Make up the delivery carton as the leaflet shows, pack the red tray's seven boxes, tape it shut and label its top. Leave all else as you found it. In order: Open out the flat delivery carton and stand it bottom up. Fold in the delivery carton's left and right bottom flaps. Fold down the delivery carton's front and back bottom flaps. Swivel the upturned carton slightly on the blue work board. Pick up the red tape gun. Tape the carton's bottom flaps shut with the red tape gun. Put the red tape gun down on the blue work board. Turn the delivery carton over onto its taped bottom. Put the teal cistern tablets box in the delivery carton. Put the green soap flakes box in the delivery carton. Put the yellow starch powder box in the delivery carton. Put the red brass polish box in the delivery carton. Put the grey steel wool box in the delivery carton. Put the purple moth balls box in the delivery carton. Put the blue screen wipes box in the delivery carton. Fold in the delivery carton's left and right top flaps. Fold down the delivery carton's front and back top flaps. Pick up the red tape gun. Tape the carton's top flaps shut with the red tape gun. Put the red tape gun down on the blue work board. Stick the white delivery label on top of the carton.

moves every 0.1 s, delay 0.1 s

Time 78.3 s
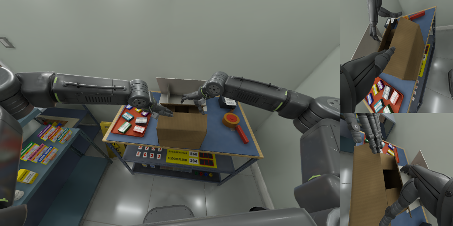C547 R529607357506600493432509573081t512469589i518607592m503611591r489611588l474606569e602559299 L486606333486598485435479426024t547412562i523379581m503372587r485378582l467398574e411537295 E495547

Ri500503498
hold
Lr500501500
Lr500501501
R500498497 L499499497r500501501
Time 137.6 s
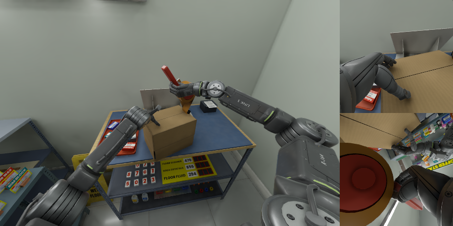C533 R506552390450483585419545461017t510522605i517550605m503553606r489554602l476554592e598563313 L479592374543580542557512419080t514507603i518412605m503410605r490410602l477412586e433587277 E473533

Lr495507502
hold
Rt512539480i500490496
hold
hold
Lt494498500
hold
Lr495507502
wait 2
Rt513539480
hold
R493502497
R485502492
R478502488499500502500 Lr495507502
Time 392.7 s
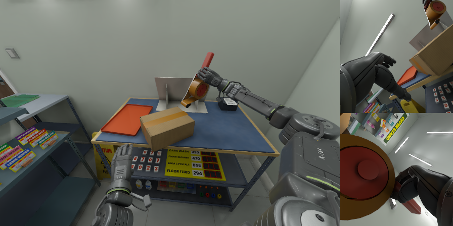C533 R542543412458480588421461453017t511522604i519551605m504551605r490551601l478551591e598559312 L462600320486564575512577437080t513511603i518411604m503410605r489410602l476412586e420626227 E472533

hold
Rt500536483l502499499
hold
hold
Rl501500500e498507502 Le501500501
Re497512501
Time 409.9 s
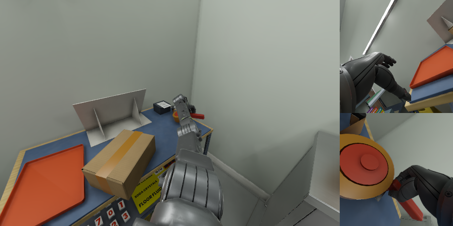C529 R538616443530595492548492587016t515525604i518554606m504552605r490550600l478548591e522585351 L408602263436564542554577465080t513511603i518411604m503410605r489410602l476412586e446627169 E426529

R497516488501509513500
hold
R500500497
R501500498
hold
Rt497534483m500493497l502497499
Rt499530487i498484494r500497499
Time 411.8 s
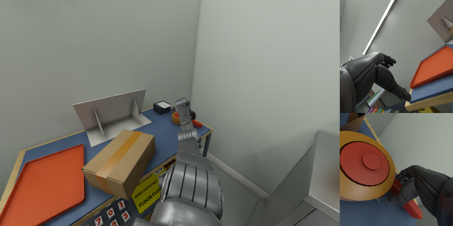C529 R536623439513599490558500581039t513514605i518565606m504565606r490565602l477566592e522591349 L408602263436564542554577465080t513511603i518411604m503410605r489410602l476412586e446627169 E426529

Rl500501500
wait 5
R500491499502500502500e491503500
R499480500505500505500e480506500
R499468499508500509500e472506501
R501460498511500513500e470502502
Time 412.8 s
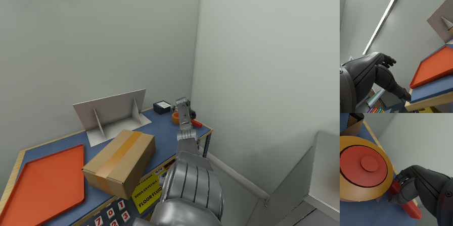C529 R536619439509599494558500581039t513514605i518565606m503565606r490565602l477567592e517592349 L408602263436564542554577465080t513511603i518411604m503410605r489410602l476412586e446627169 E426529

R503467497509500511500e477498502
R503481497
R502493498502500502500
hold
hold
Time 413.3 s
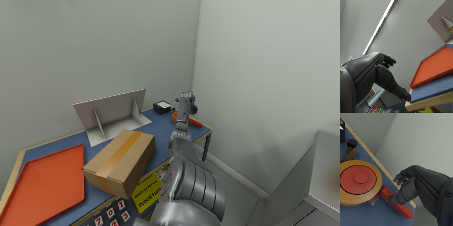C529 R536609439497600504558499581039t513514605i518565606m503565606r490565602l477567592e511592349 L408601263436564542554577465080t513511603i518411604m503410605r489410602l476412586e446627169 E426529

hold
hold
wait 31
R500497498e496498501 L499500497501500500500
R499490492499498499500e476493502 L492501491504500500500
R497482485498497499500e460486504 L485502484508501500500
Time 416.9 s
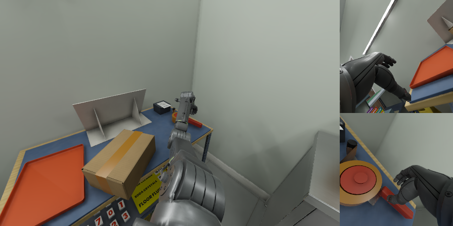C529 R536608439497600503558499582039t513514605i518565606m503565606r490565602l477567592e508592349 L407602262436564543554577466080t513511603i518411604m503410605r489410602l476412586e446627167 E426529

R495477479496496498500e453480503 L479504479511501500500
R493474475496494498500e453474503 L478504476512502500500
R490464466495491497500e445462500 L481502474510503501500
R485454456494488497500e438449495 L486500472508506501500
R478447448494486496500e435442487 L489498470507508502500
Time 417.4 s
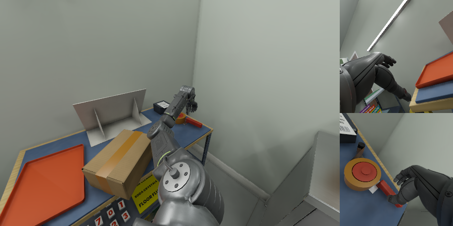C529 R532595426500600497548502588039t513514605i518565606m503565606r490565602l477567592e484579349 L399603253438556555552582476080t513511603i518411604m503410605r489410602l476412586e448624151 E426529

R472447444496484497500e439439480 L491497469506509502500
R464451445501482497500e439439468 L495496469503510503500
R457458447505480498500e442451460 L500495469501511503500
R447468451510479499500e445474453 L504494469499512503500
R439478456515478501500e448493447 L506493469498513503500
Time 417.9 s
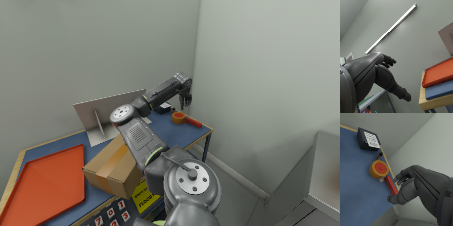C529 R515575404505600502522496597039t513514605i518565606m503565606r490565602l477567592e457557335 L397601240446551567545585472080t513511603i518411604m503410605r489410602l476412586e451613132 E426529

R432490464520478503500 L507494470496513503500
R427500472523479505500 L506496470495513503500
R425507482524480505500 L505498470494513502500
R424512490525481506500e475545442 L504500470493513501500
R425516499525483506500e490572449 L504502471492512501500
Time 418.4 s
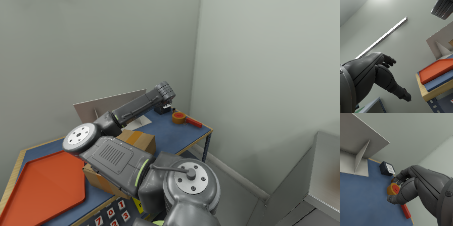C529 R483574394494593537492463592039t513514605i518565606m503565606r490565602l477567592e440566309 L400600227458555573534583457080t513511603i518411604m503410605r489410602l476412586e456597117 E426529

R426520505525485506500e508593457 L503504472491512500500
R427524511525485505500e527601466 L501506472490511500500
R427526515525486505500e543598474 L500508472490510499500
R428528519525487506500e555588486 L499509472489510498500
R500499501500499501500 L502498504501499500500
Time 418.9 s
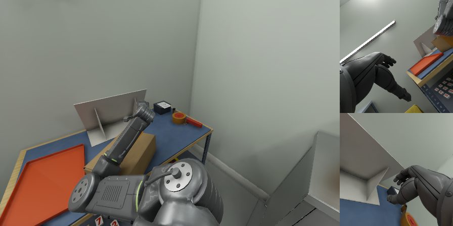C529 R459579397482578559481438576039t513514605i518565606m503565606r490565602l477567592e445596297 L401603214471566570526575440080t513511603i518411604m503410605r489410602l476412586e461585109 E426529

R498500501500499500500
hold
hold
hold
hold
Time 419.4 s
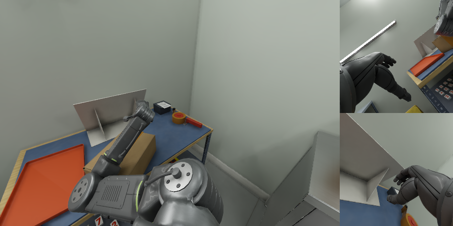C529 R458579397481578559480438576039t513514605i518565606m503565606r490565602l477567592e445596297 L401602217468563571528578444080t513511603i518411604m503410605r489410602l476412586e460587110 E426529

hold
L501499500
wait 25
R501498500 L501497500
R501493500e500494499 L501493500e500494500
R501486500e500487499 L501486500e500487500
R502479500e500480499 L501479500e500480500
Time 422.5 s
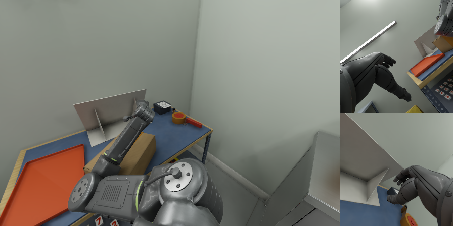C529 R458579397481578559480438576039t513514605i518565606m503565606r490565602l477567592e445595297 L401601217468563571528578444080t513511603i518411604m503410605r489410602l476412586e460586110 E426529

R502474500e500475500 L502473499e499474500
R502470500e499472501 L502469499e498470499
R501471500e499473500 L501471500e499472499
R501472500e499473500 L501472500e498473500
R501474500e500474500 L501474500e499475500
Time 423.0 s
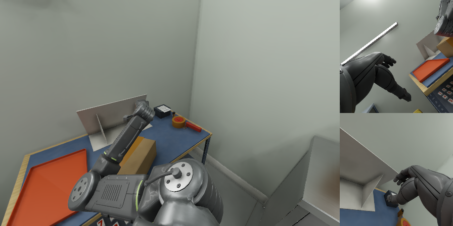C529 R458578397481578559480438576039t513514605i518565606m503565606r490565602l477567592e444594297 L401600217468563571528578444080t513511603i518411604m503410605r489410602l476412586e459585110 E426529

R501476500e500476499 L501475500e500476500
R501476500e500476499 L501475500e500477501
R501475500e500476499 L501475500e500476500
R501475500e500475500 L501475500e500475500
R502475500e500475499 L501475500e500476500
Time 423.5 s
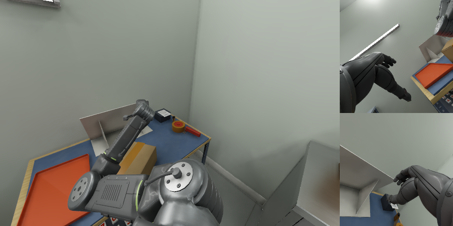C529 R458578397481578559480438576039t513514605i518565606m503565606r490565602l477567592e444594297 L401600217468563571528578444080t513511603i518411604m503410605r489410602l476412586e459585110 E426529

R502475500e500475499 L501474500e500475500
R501473500e500474500 L502473500e500474500
R501473500e500474500 L502473499e500474500
R501474500e500475500 L502474499e500475500
R502477500e500477499 L501477500e500477501
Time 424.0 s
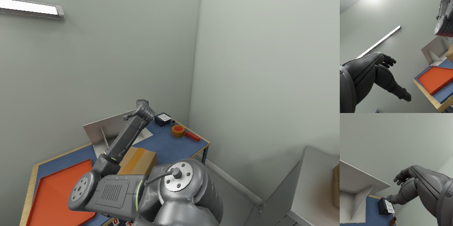C529 R458578397481578559480438576039t513514605i518565606m503565606r490565602l477567592e444594297 L401600217468563571528578444080t513511603i518411604m503410605r489410602l476412586e460585110 E426529

R502481500e501479497 L501481500e501481502
R501488500e501485497 L501487500e502487502
R501494500
hold
hold
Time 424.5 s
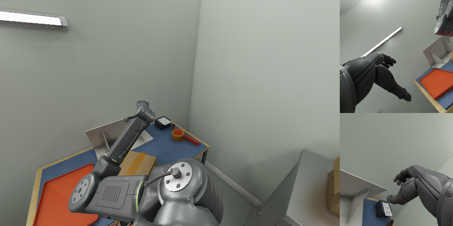C529 R458580397481578559480438576039t513514605i518565606m503565606r490565602l477567592e445596297 L401602217468563571528578444080t513511603i518411604m503410605r489410602l476412586e460588110 E426529

hold
hold
B500493496
B499480488
B498466478
L504498508499500501500 B497455471
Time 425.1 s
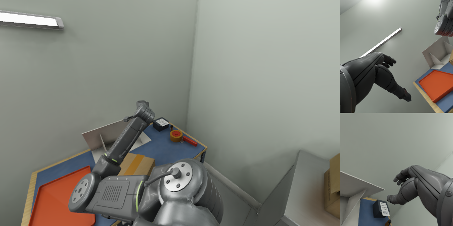C529 R459579398482578560480437575039t513514605i518565606m503565606r490565602l477567592e446596301 L401602218468562572528578444080t513511603i518411604m503410605r489410602l476412586e461587114 E426529

L504498508 B497448467
B497449468
B497456472
B498467479
B499482488
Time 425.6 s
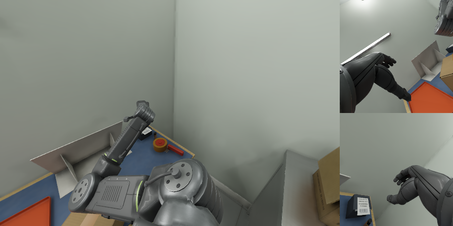C530 R458581396481579559480438576039t513514605i518565606m503565606r490565602l477567592e444596294 L401601216468563571528578443080t513511603i518411604m503410605r489410602l476412586e460587108 E426529

hold
hold
hold
hold
hold
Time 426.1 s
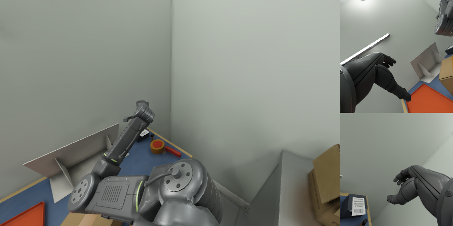C529 R458579397481578560480438576039t513514605i518565606m503565606r490565602l477567592e445596298 L401602217468563571528578444080t513511603i518411604m503410605r489410602l476412586e461588112 E426529

hold
hold
hold
hold
hold
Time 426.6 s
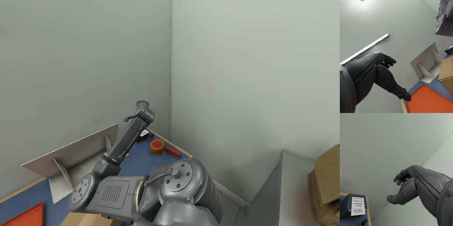C529 R458580397481578559480438576039t513514605i518565606m503565606r490565602l477567592e445596297 L401602217468563571528578444080t513511603i518411604m503410605r489410602l476412586e460588111 E426529

hold
Rt500495501i500506501m500503500r500497499l500499500
Rt500486501i501515501m500511501r500481490l502488498
Rt500480499i501518499m501519500r501471474l505472487
Rt500481498i502515498m502521499r502474461l506468469
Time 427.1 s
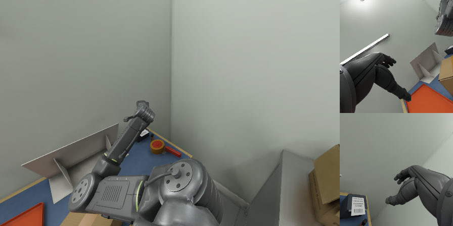C529 R458580397481578559480438576063t513502606i519579607m504575607r490546591l479553589e445596297 L401602217468563571528578444080t513511603i518411604m503410605r489410602l476412586e460588110 E426529

Ri501510498r502487467l502480465
Rr501497482l500494475
Rl500500488
Rr500501496l501500494
Rl501500497
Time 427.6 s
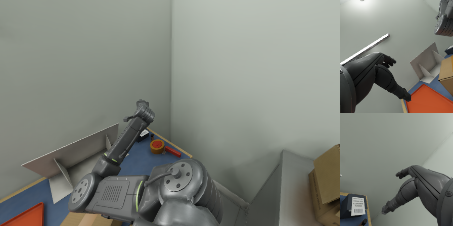C529 R458580397481578559480438576081t513490603i520587605m505589605r492533558l482532551e445596297 L401602217468563571528578444080t513511603i518411604m503410605r489410602l476412586e460588110 E426529

hold
R502500502500501501500e502503502
R503500506500503501500e507509506
R504500511499505502500e514517512
R504501516499507503500e522525517
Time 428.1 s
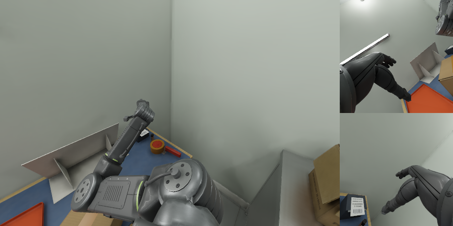C529 R458580398482578560482438576081t513490603i520587605m505589605r492534556l482532550e446597298 L401602217468563571528578444080t513511603i518411604m503410605r489410602l476412586e460588110 E426529

R503501520500509504500e531532521
R501502523501510504500e540537525
R497505524503511503500e550539528
R493510524505511503500e560539529
R489516524507510503500e569536530
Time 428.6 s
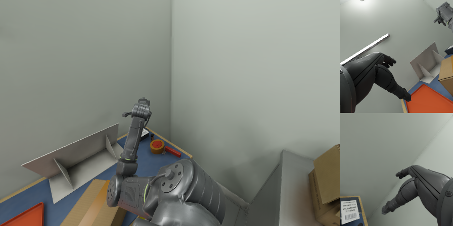C529 R458581409488576563499436577081t513490603i520587605m505589605r492534556l482532550e465614310 L401602217468563571528578444080t513511603i518411604m503410605r489410602l476412586e460588110 E426529

R485525522508507502500e576529530
R484535519509505501500e580521529
R485546515510502500500e582512527
R488556512510499499500e580502525
R494563509510496499500e576493524
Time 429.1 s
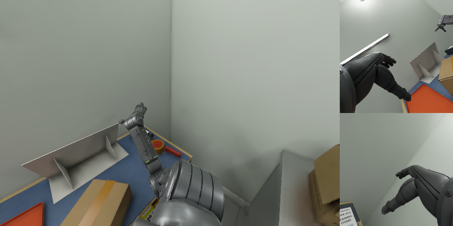C529 R450598417493567574504426567081t513490603i520587605m505589605r492534556l482532550e500623323 L401602217468563571528578444080t513511603i518411604m503410605r489410602l476412586e460588110 E426529

R501566506508493498500e569486522
R509566503506492497500e560481520
R515562501503491497500e550478517
R519555500502492497500e540478515
R520544499500493498500e531480512
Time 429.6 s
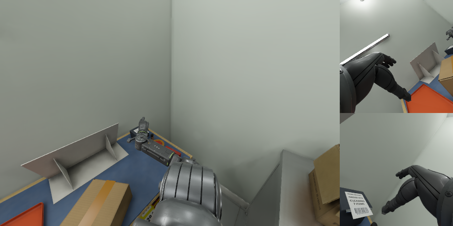C529 R452624419488560579495420560081t513490603i520587605m505589605r492534556l482532550e522617330 L401602217468563571528578444080t513511603i518411604m503410605r489410602l476412586e460588110 E426529

R518532499500494498500e522484509
R513520499e513489505
R507510499499498499500
hold
hold
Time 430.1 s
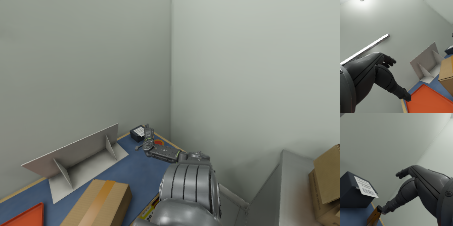C529 R458636419484560578488420559081t513490603i520587605m505589605r492534556l482532550e531611334 L400602217468563571528578444080t513511603i518411604m503410605r489410602l476412586e460588110 E426529

hold
hold
hold
hold
R501499500
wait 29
E504503
E524516
E553535
